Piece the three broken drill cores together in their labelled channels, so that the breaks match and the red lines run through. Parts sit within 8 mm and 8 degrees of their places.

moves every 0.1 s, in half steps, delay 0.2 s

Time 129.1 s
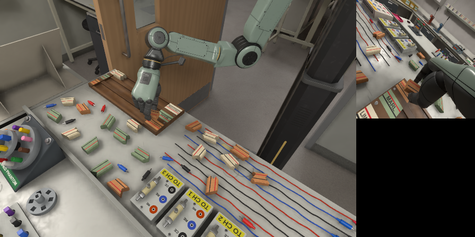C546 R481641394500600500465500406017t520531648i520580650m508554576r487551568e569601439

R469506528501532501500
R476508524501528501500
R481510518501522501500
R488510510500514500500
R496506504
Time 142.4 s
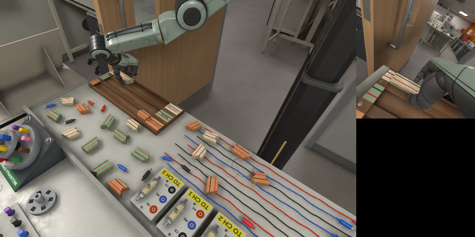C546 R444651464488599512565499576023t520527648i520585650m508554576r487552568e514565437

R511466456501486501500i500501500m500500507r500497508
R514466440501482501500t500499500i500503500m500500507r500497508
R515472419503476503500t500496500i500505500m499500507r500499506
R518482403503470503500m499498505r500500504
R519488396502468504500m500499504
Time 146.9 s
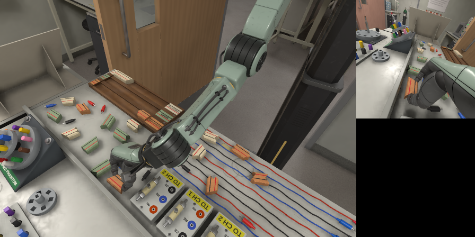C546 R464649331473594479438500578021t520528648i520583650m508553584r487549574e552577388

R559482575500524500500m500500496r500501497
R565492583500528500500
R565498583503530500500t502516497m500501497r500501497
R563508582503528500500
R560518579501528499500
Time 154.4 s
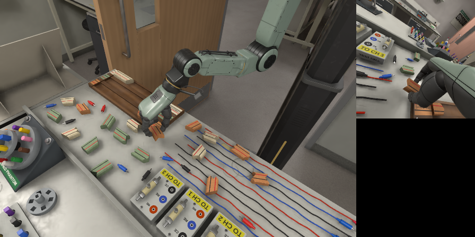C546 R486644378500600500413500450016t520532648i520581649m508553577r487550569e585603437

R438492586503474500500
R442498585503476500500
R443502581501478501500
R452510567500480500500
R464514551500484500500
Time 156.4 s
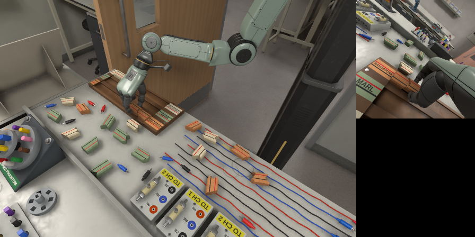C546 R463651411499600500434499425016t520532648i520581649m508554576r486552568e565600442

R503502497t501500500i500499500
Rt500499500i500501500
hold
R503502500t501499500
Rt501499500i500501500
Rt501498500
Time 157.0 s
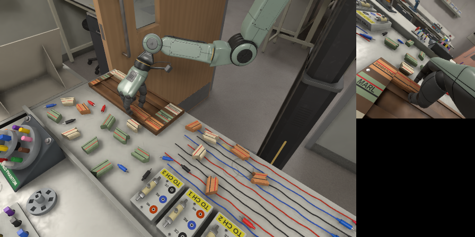C546 R464651410499600500434499425019t519531648i520583650m508554576r486552568e566600441

R500494500t501498500
R500480500
R484466499501500501500m500500501r500500501
R459456501506502505500t500498500m500499506r500498505
R434460502509506508500t500497500i500502500m500500507r500499506
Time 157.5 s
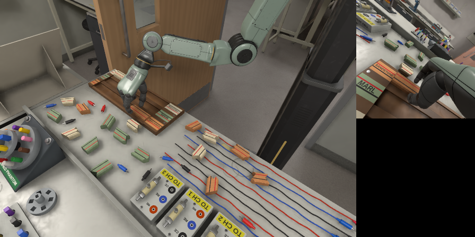C546 R463648410499600500434499425021t520529648i520584650m508554576r486552568e566600441

R415474501509506511500m500500507r500499506
R407486502510506512500i500502500m500500505r501499506
R405490500512508514500r501498505
R405494500512508514500m499500503r501498504
R405498500512506514500r500499502
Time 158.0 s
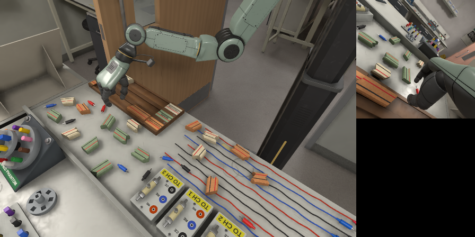C546 R442641411490599509430500428025t520526648i520587650m508553585r486550577e552595439

R407502502512506514500m500500502
R407506502512508514500m500500502
R418510501513506512500
R435514500510504509500m500499502
R459516501506502508500
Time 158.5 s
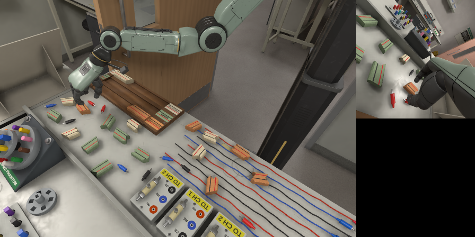C546 R416641412481596522425500433025t520526648i520587650m508553588r487548580e533583435

R480512501
R494508500
hold
hold
hold
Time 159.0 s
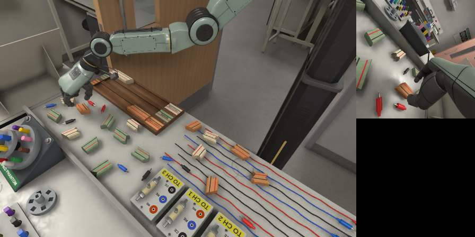C546 R408644412478594526425500434025t520526648i520587650m508552590r487548580e524576433

R500516500500502500500
R501532501t500504500i500496500m500500499r500500499
R501538501t500500501i500499500m500501500r500500501
R500536500t500501500i500498500r500500501
R500528500t500507499i500493499m500500498r500500498
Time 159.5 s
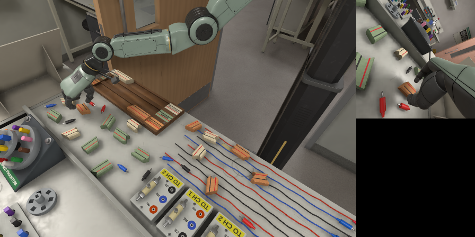C546 R408649412478594526424500435022t520528648i520585650m508552589r487548579e524575433

R501516499t500503500i500497500m500500501r500500499
R500506500t499503500i500496500m500500501
Rt500502500m500500501
Rt501509498i501490498m500500497r500500498
Rt502515496i502485496m500499496r500500496
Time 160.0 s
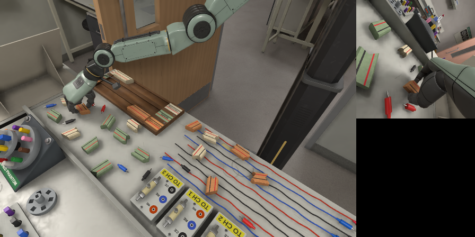C546 R408654412478594526424500435018t519530648i520582650m508552590r487548579e522573433

R500498500m500500496
R501486499t501516496i502484496m500500496r500500497
R503472500m500500496r500500497
R517466502500498500500m500500496r500500497
R536466505t502515497m500500496r500501497
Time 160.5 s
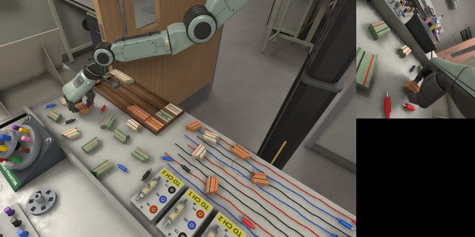C546 R408652412478594526424500435016t520532648i520580650m508552584r487548574e523574433

R543466506500496500500m500500496r500501497
R551470509500494500500
R566478511500494500500i502485496m500501497r500501497
R578484512500494500500
R588488513501492499500
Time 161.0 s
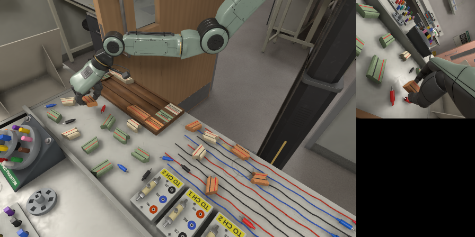C546 R419643414476594525427499432016t520531648i520580650m508552578r487550570e535585435

R596494514501492499500t501516496m500501499r500502499
R597500515501492499500
R590506514501492499500
R573512512500492497500
R551516509
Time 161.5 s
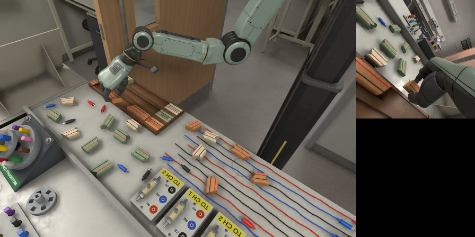C546 R444641417474594523432499427017t520532648i520580650m508554576r487552567e558597439

R527514503500498500500
R510510501
R501506501
R499502501500500497500
hold
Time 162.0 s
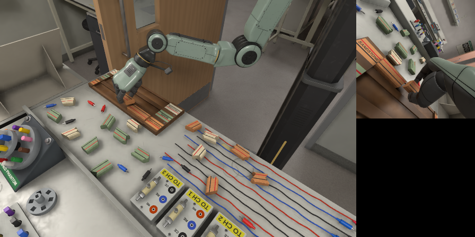C546 R454644418473594523434499425017t520532648i520580650m508554576r487552567e570601440

hold
R500508500
R499516501
R499522501500500503500
R500526503
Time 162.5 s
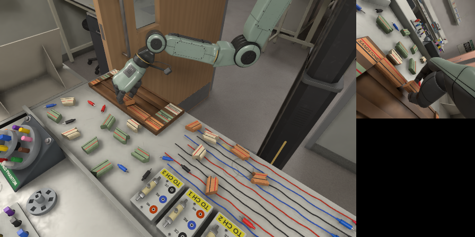C546 R453646419474594522434500425017t520532648i520580650m508554576r487552567e569601440

R503520500
R503512497
R503506497
R504502496t501512497i501489497
R503502497t500504499i500496499
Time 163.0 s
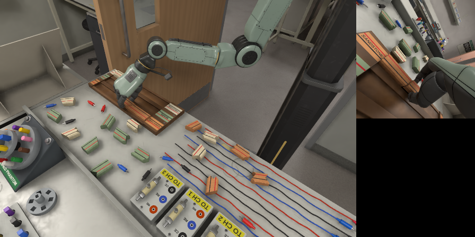C546 R454651419473594523434500425017t520532648i520580650m508554576r487552567e570601441

R501502499t500499500i500501500
hold
Rt501499500
Rt501499500i500501500
Rt501497500i500503500
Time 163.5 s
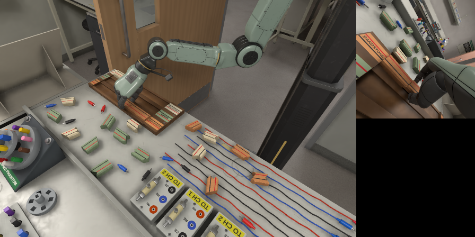C546 R454651418473594523434499425019t519530648i520582650m508554576r487552567e571601440

Rt501497500
Rt501496500i500501500
R500500500
R500486500
R506470497
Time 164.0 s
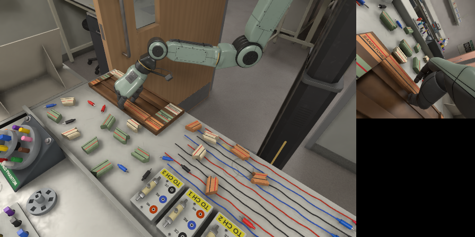C546 R454651418473594523434500425023t519527648i520585650m508554576r487552567e571601440

R527458482499498499500m500499506r500498505
R554456465497494494500i500502500m500498509r500498506
R573464453495490493500m500498509r500499506
R581476444495488493500m500500507r500499506
R585484442495488493500m500500505r500499506
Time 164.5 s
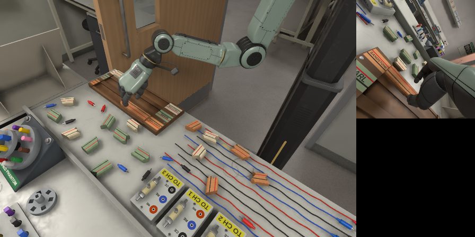C546 R462642413475595520437500423024t520526648i520586650m508552583r487550572e575602440

R585488442495488493500r500498505
R586492441495488493500
R586494441495488493500
R586494441494488492500
R586496441495488490500
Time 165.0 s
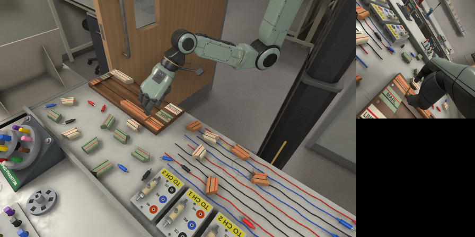C546 R486638396478596514446500416025t520525648i520587650m508552589r487548580e588604441

R588498439497488492500t499500500
R588498439495488493500
R586498441494486492500
R586500441495486490500
R586502441497488492500
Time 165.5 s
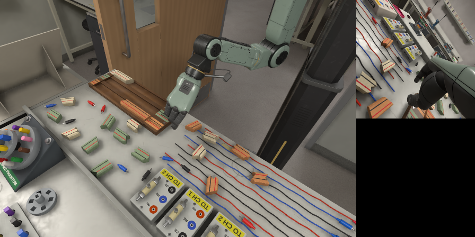C546 R510637379482598509456500410025t519525648i520587650m508552589r487548580e599604446

R585502439497488492500
R586502438495488490500
R588504439495488490500
R588506439495488490500
R585506439497488492500
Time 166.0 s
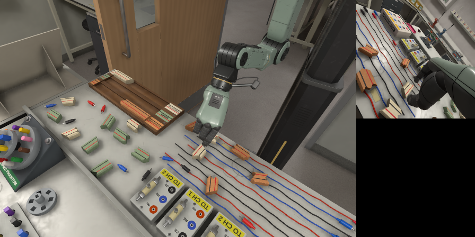C546 R533637363489599505466500406025t519525648i520587650m508552589r487548580e602603451

R585506439497486492500
R586510438495486490500
R585514439495488490500
R581516444497490492500
R567518453498490493500
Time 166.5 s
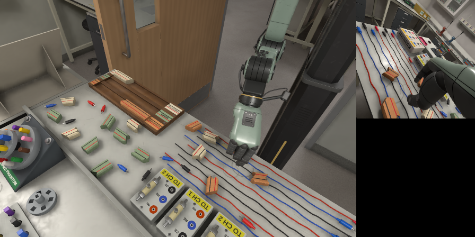C546 R557639346495600501478500403025t519525648i520587650m508552589r487548580e598604451

R549520464498492493500
R527518479
R510512492
hold
hold
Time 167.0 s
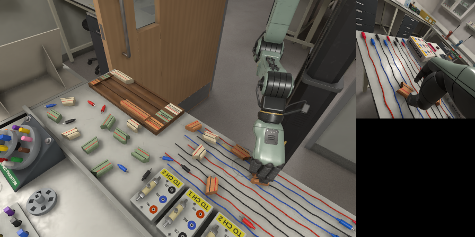C546 R571644336499600501484500401025t519525648i520587650m508552589r487548580e596604447

hold
R504516498
R507532498
R508538500
R508536500t500501500i499499500
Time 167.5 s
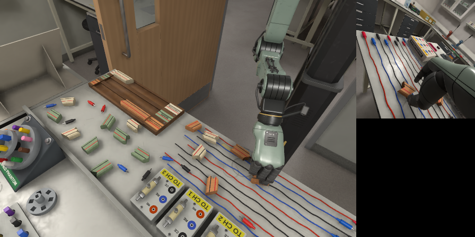C546 R572647336500600500484500401025t519525648i520587650m508552589r487548580e596604448

R506528500t500504500i500496500
R503518500
Ri500495500
Rt500503500i500495500
Ri500495500
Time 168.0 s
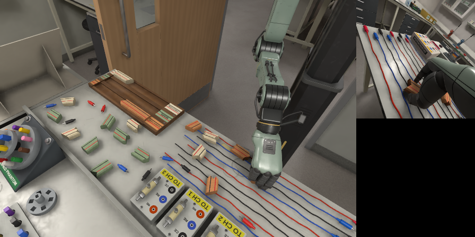C546 R573654336500600500484500401020t519529648i520583650m508552589r487548580e596604449

Rt500499500i500499499
R500498500t501505499i501494498m500501499r500501499
R500486500500498500500t501512498i502488497m500500496r500500496
R492470503500496500500t501517496i502485496
R467460516500486500500m500500496r500500496
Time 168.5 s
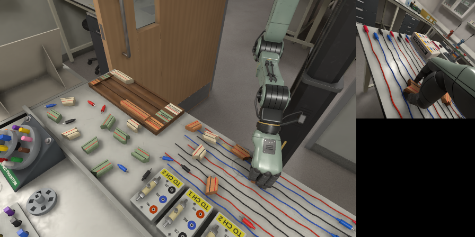C546 R573654336500600500484500401018t519529648i520580649m508552588r487548579e596604449

R441456530500476500500i502485496m500500496r500500497
R427464536500470500500m500500496r500500497
R421476536500468500500m500500496r500501497
R417484538501466499500m500500496r500501497
R414490541503464500500
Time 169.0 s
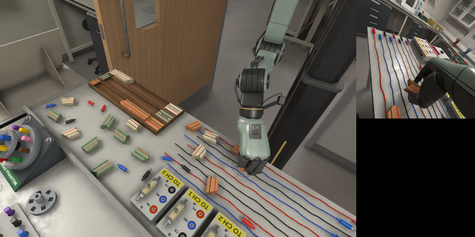C546 R560644343500600499503499400016t519531648i520580649m509552581r487548573e596604447

R413496542501464501500t502515496m500501497r500501497
R413498542501464501500
R413502542503464500500
R413506542503464500500t502515497m500501499r500502498
R413512542503464500500
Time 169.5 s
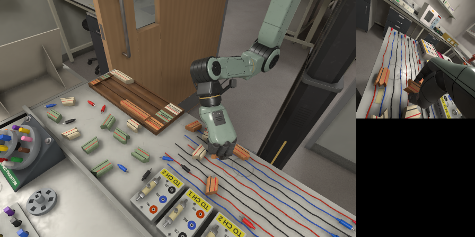C546 R537642354500600499537499407017t519531648i520580649m509553577r487550569e587603436

R413516542501464501500
R420524538501468501500
R432534533503472500500
R456538522503482500500
R481536509501492501500
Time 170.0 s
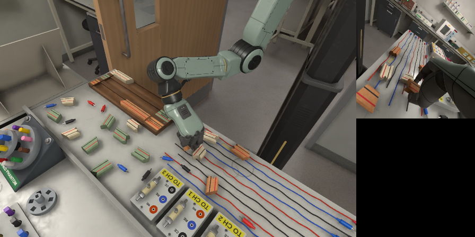C546 R514647365500600499565499424017t520531648i520579649m509554576r487552567e567599428

R496526502
R500514500t501513497i502487497
Rt501506499i501495499
Rt500499500i500501500
hold
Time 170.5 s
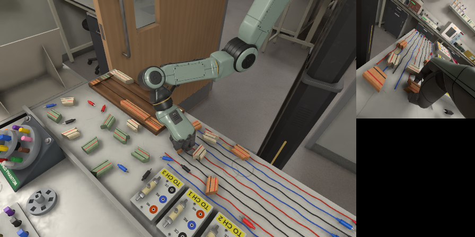C546 R510654367500600500569500428017t520531648i520580650m509554576r487552567e560597426

Rt500499500
Rt500499500i500500499
Rt500498500i500502500
Rt500496500i499503500
Rt500497500
